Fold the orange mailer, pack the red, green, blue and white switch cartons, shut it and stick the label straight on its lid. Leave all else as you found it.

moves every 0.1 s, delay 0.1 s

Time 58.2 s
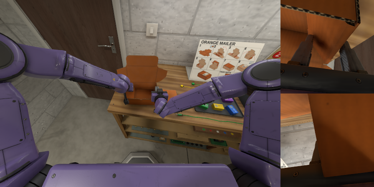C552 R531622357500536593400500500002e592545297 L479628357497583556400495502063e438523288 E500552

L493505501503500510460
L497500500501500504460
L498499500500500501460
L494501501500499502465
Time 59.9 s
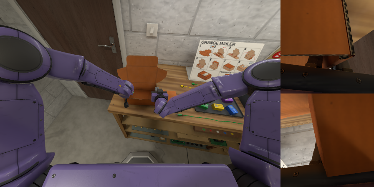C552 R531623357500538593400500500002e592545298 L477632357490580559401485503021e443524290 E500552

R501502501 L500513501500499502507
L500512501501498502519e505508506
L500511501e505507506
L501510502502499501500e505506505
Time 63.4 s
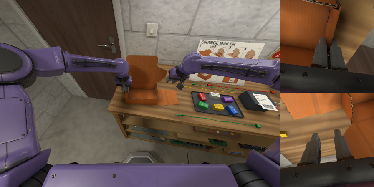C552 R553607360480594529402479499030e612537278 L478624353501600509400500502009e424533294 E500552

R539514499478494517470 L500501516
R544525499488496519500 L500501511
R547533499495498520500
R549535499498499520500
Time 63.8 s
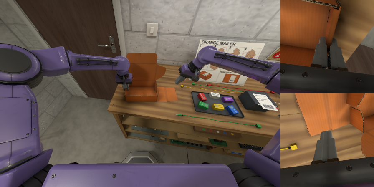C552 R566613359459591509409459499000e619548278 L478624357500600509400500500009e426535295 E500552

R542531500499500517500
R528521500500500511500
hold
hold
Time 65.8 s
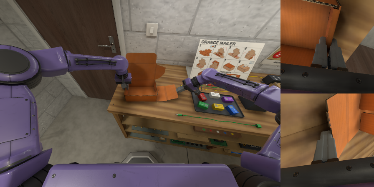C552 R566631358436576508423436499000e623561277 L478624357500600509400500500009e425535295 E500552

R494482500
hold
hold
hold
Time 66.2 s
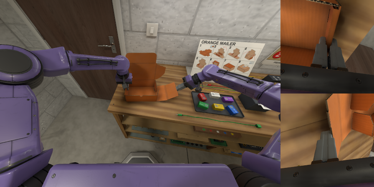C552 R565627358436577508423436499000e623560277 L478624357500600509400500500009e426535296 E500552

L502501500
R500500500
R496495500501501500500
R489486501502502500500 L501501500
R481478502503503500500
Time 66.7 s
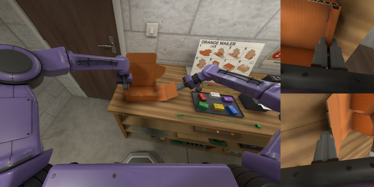C552 R564626358436576509423436499000e623559276 L478624357500600509400500500009e426535296 E500552

R475476502503502499500
R476480502502502499500
R484487501
R492494501
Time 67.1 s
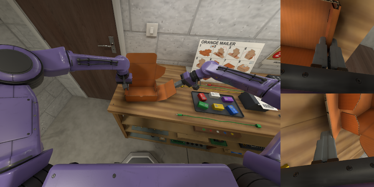C552 R558619359437577513423437499000e623555276 L478624357500600509400500500009e426535296 E500552

hold
hold
hold
R487491501503502496500e497492501
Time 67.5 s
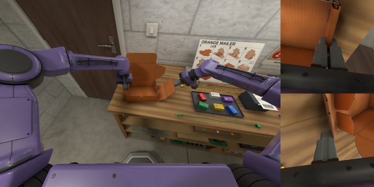C552 R556618359437577513423437500000e622555276 L478624357500600509400500500009e426535296 E500552

R474483503505503492540e492484504
R460482504507504491540
R452489504507505493540
R449500504507505495530
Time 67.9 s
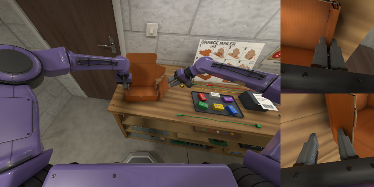C552 R546613360444581520418443499052e619549279 L478624357500600509400500500009e426535296 E500552

R451509504508505495500
R458513504508505493500
R466515504509505490488
R474514504511505484500e450459513
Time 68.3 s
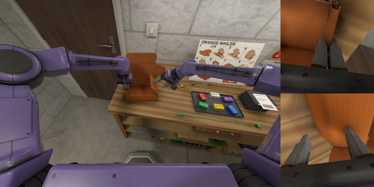C552 R532617361452582531413450499065e608541284 L478624357500600509400500499009e426535296 E500552

R481514503513505478483
R489515502515505472500e411441503
R496517501517505468500e387443495
R504519501515503468500e385458490
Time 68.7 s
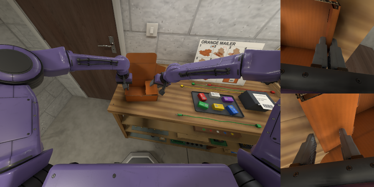C552 R526621361477586546403475499048e583523286 L478624357500600509400500499009e426535296 E500552

R511520501512502471507e398478489
R517522502509501473500e417495492
R519522502508500474509e436507498
R515516502506500480500e458509501
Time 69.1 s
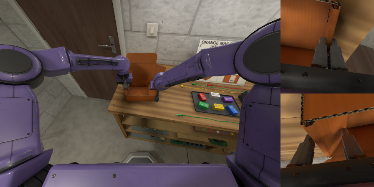C552 R531628362505582556400506499062e554518284 L478624357500600509400500499009e426535296 E500552

R508507501503500488460
R504501501501500494460
R503499501500500498460
R507500501500501498490
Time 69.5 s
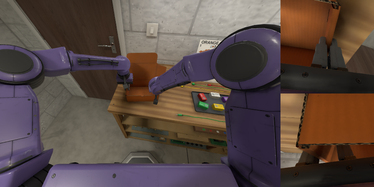C552 R531629362511580559401515498024e549519284 L479624357501600509400501499009e426536296 E500552

R504502501500501497490
R500501501500501498478
hold
hold
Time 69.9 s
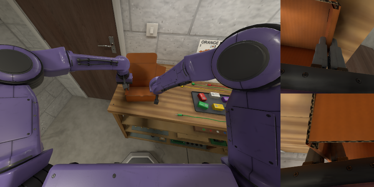C552 R532629362511580559401515499017e550519284 L478624357501600509400501500009e426536296 E500552

R502502501
hold
hold
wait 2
R502507501500501496507e496506504
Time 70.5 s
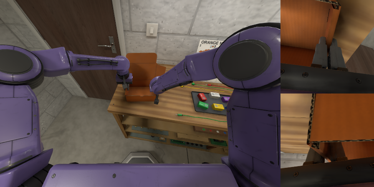C552 R532630362510580559401514498017e550519284 L478624357501600509400501500009e426536296 E500552

R502513501e497509508
R501516501500500497507e499511510
R501517500500500498507e501511512
R502517500500500498507e500510510
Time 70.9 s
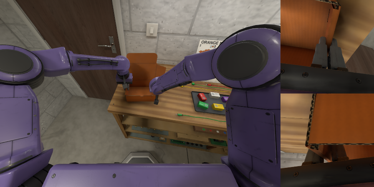C552 R532631362511580559401515498020e551521286 L478624357501600509400501499009e426536296 E500552

R502514501499501497507
hold
R501512501500501498520
R501512501
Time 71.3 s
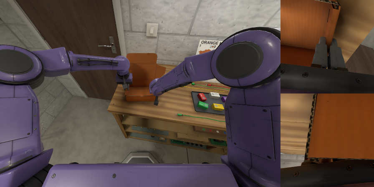C552 R532633362512580559401516498035e552522288 L478624357500600509400500499009e426536296 E500552

hold
hold
R500508502
R500499502
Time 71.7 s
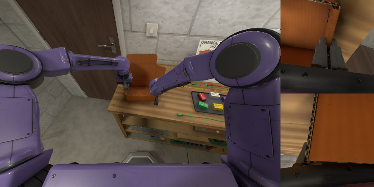C552 R532634362513581557401517498041e552522288 L478624357500600509400500499009e426536296 E500552

R500491502
R500489502
hold
hold
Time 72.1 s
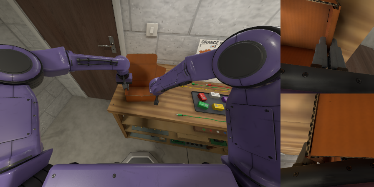C552 R532631362513580558401517499041e552521286 L478624357500600509400500500009e426535296 E500552

hold
hold
R500499501
hold
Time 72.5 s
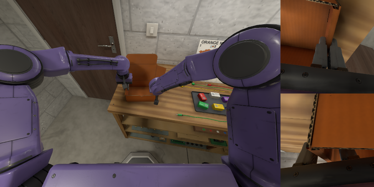C552 R532631362513580559402517499041e551520285 L478624357500600509400500500009e426535296 E500552

hold
R500483501
R500466500500500500504e519484487
R500450500e528479481
R504447499498500501500e539480481 L500497500500500500531
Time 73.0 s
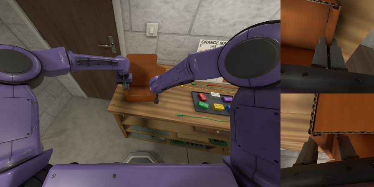C552 R532624362513579559402517499045e556516282 L478624357500600509400500500009e426535296 E500552

R524458498490500508500e572492488 L500481500
R547473496481501515509e604510494 L499462501500501500500
R568489491480500516500e612521490 L493453508505515495500
R579500485485499512500e599524480 L485454515510531490500
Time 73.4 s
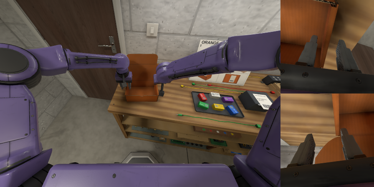C552 R541611361507587550400508499054e584516278 L478617357501600509400501501040e424532293 E500552

R582507480492498507500e582522470 L476459521515544485500
R580508478e570522462 L470461522517550483500
R580510477499498500500e562524458 L468462522518552482500
R583512477e557528455 L470461522519553482500
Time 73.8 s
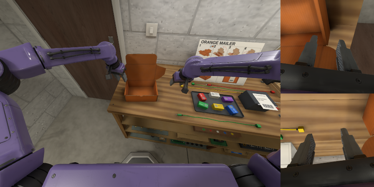C552 R567612356498591541400500496054e609523267 L471603363524595519413512548040e404540288 E500552

R585515477499498499500e552533454 L471461521519553482500
R582517477499498500500e544533454 L471462520518552483500
R570518478498498500500e512502469 L473466517517547484500
R559515481e482471486 L476471514514541486500
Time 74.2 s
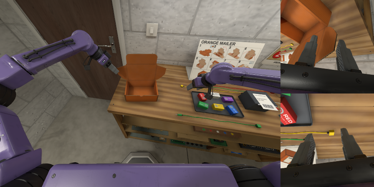C552 R594616349497591541400499493054e623532253 L461591370552584514457511590040e395551287 E500552

R554511485500499499500e467459499 L479475511512535487500
R545505490e473469502 L484481509510527490500
R531503494 L491489505506517494500
R516501497
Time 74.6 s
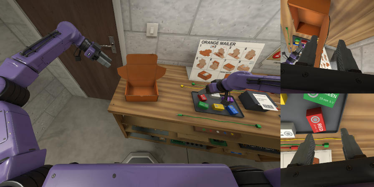C552 R611619344496591541400499492054e616522252 L455583373566575502495501600040e400555292 E500552

R507500498500501499500 L501497500
R502500499 L501499500
hold
R499500500 L499500500
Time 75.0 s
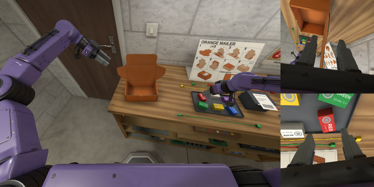C552 R613620343497591541400500493054e614521252 L454582374567574500499500600040e401555292 E500552

L500500500
hold
hold
L500499499
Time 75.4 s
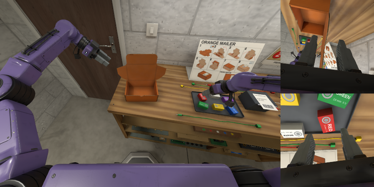C552 R613620343497591541400500493054e614521252 L454582374567574500499500600040e401555292 E500552

hold
hold
R500500500
hold
hold
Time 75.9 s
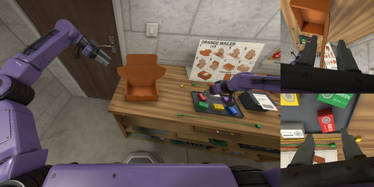C552 R613620343497591541400500493054e614521252 L454582374567574500499500600040e400555292 E500552

R499513505
R498526510
R498535514
R499535515
R499525511
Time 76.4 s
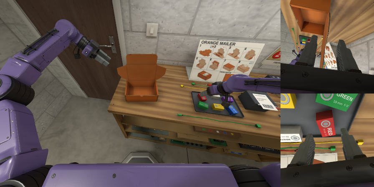C552 R612627347497591540400500493054e614525261 L454582374567574501499500600040e400555292 E500552

hold
hold
R500501500
hold
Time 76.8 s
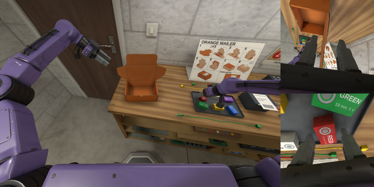C552 R612632349497591541400500493054e614526263 L454582374567574500499500600040e400555292 E500552

R500501500500499500460
R500500500500500500460
R500500500500500500460 L500500500
R500499500500500500490
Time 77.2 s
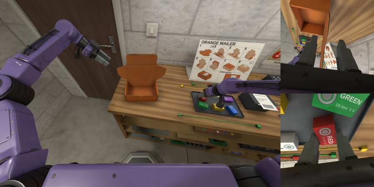C552 R612632349497591541400500492033e614526263 L454582373567574500499500600040e400555292 E500552

R500499500500500500490
R500500500500500500490
R500500500
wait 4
Re506505496
Re515512490
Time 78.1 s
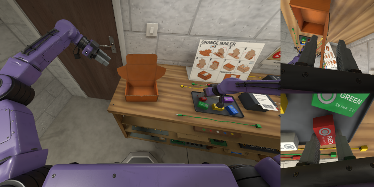C552 R612632349497591541400500492033e614527263 L454582374567574500499500600040e401555292 E500552

Re522519485
Re527525483
Re529531481
Re529536480
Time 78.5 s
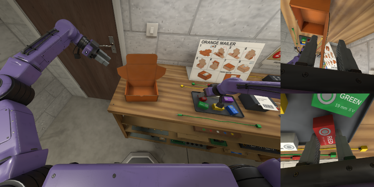C552 R612632349497591540400500492033e622534258 L454582374567574500499500600040e401555292 E500552

Re528541480
Re527546479
Re524550481
R500500500e520552484
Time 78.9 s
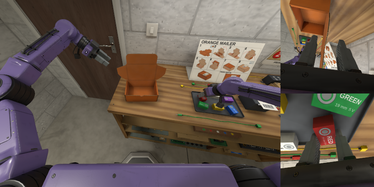C552 R612632349497591540400500492033e632548252 L454582374567574500499500600040e401555292 E500552

Re516552485
R500497500e511546489
R501481499e508540488
R498465498e505528489
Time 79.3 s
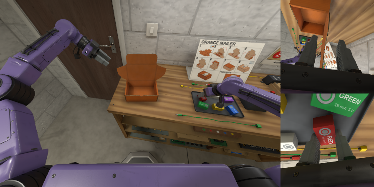C552 R612632349497591540400500492033e636564247 L454582374567574500499500600040e401555292 E500552

R479458501e500500501
R456460506500501500500e493472519
R435466512
R423471516
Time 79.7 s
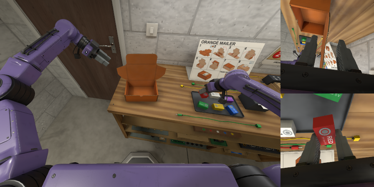C552 R604619350497591541400500493033e634559251 L454582374567574500499500600040e400555293 E500552

R418475517500501500500
R416478517
R415483516500501501500
R414487516500501501500
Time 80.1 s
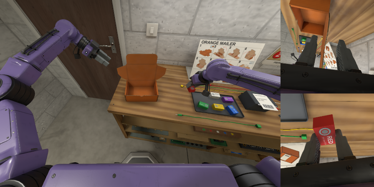C552 R578611355499591540400501495033e622540267 L454582374567574500499500600040e401555292 E500552

R413490517e441466546
R413492517500501501500e438474544
R413495514e437481540
R415498510501501501500e437486535
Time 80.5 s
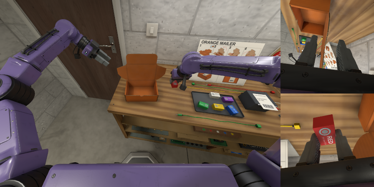C552 R551608360499592540400501496033e602529281 L454582374567574500499500600040e401555292 E500552

R416501507501501501500e436492531
R417503506e435497527
R417503506501501501500e433501524
R418503506e433506521
